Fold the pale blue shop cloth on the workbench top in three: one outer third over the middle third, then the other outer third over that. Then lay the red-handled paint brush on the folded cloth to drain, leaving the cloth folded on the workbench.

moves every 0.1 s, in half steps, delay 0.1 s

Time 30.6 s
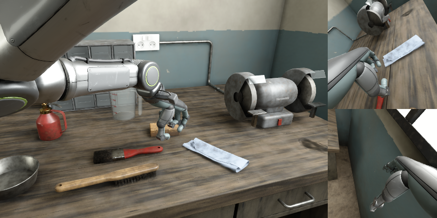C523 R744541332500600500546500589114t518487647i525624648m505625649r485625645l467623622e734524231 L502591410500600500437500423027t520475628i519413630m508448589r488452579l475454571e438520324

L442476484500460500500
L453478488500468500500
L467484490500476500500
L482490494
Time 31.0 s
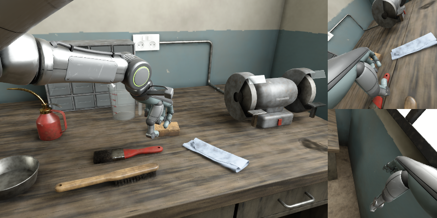C523 R744541332500600500546500589114t518487647i525624648m505625649r485625645l467623622e734524231 L493587408500600500455500411027t520475628i519413630m508448589r488452579l475454571e432509321

L492496496
hold
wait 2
Lt500503504i500496506m499500504
Lt500512514i501484516m498495525
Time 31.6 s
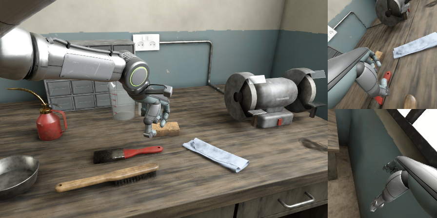C523 R744541332500600500546500589114t518487647i525624648m505625649r485625645l467623622e734524231 L491587408500600500459500409027t520475628i519413630m508448589r488452579l475454571e430506320

Lt501525519i505472518m498469550
Lt501531514i505473512m500440554
Lt500524505i506481503m502435534
Lt498512500i505495500m501458511
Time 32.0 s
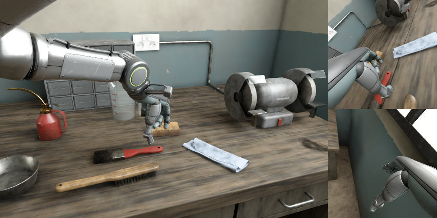C523 R744541332500600500546500589114t518487647i525624648m505625649r485625645l467623622e734524231 L491587408500600500459500409078t520499647i523384649m506422638r488452579l475454571e430506320

Lt498505499i504496499m501480500
Lt498503500
hold
Lm500498500
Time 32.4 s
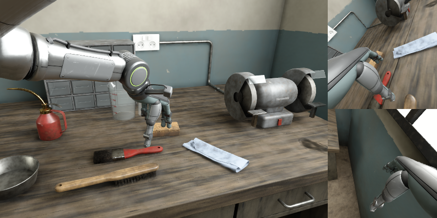C523 R744541332500600500546500589114t518487647i525624648m505625649r485625645l467623622e734524231 L492587408500600500459500409114t518512647i528376648m507377649r488452579l475454571e430506320

L499498498500498500500t500497501i500505501m500502500
L490496497500494500500t500494501i500509501m500506500
L479496496502486499500t500491501i500511501m500510500
L462494494502476499500t500490500i500510500m500511500
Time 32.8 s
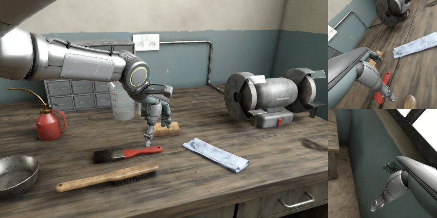C523 R744541332500600500546500589114t518487647i525624648m505625649r485625645l467623622e734524231 L491587408500600500460500409113t518510648i528381649m507378649r488452579l475454571e430506320

L448494495500466500500t500490500i500510500m500511500
L436494496501458502500t500490500i500510500m500511500
L432494494501454502500t500489500i500511500m500511500
L429496494501454502500t500490500i500504500m500505500
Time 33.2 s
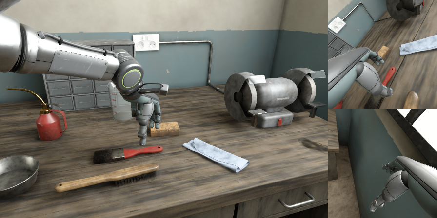C523 R744541332500600500546500589114t518487647i525624648m505625649r485625645l467623622e734524231 L484586407500600500476500403087t518498648i528394649m507392649r488452579l475454571e428501319

L429496494500454500500t500496500i500504500m500505500
L429500494500454500500t500497500m500504500
L432506494501456502500t500493500i500505500m500505500r500500499l500500499
L437520494501462502500t499500500i500501500m500501500r499500500l500499500
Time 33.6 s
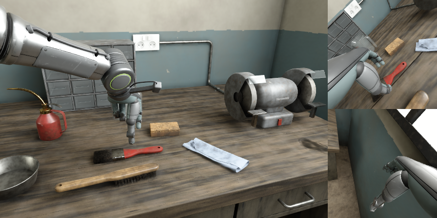C523 R744541332500600500546500589114t518487647i525624648m505625649r485625645l467623622e734524231 L472586407501600500503500400071t518489648i528400649m507400649r488452579l475454571e426495318

L444534493501468502500t500498500i500502500m500502500
L457538493500478500500t500502500i500499500m500499500
L471532495500486500500
L485520497r501500500l500501500
